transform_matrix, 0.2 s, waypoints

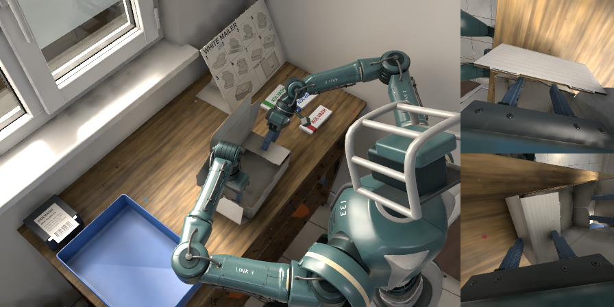R 464 -124 76, -2 59 -81, -14 80 59, 57. L 436 107 81, -3 0 -100, 99 13 -3, 53. Base. Camera 16 599 1185, 38 -45 -81, -76 -65 0
right matrix: -0.990 -0.143 -0.016 0.464 -0.125 0.797 0.592 -0.124 -0.072 0.587 -0.806 0.076; gripper: 0.057
left matrix: -0.128 0.991 -0.026 0.436 0.992 0.128 0.000 0.107 0.003 -0.026 -1.000 0.081; gripper: 0.053
base: 0.000 0.000 0.000

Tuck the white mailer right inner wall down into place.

right matrix: -0.985 -0.164 0.062 0.466 -0.116 0.875 0.469 -0.120 -0.131 0.455 -0.881 0.070; gripper: 0.053
left matrix: -0.129 0.991 -0.039 0.435 0.992 0.130 0.002 0.107 0.007 -0.038 -0.999 0.073; gripper: 0.054
base: -0.001 0.000 0.000
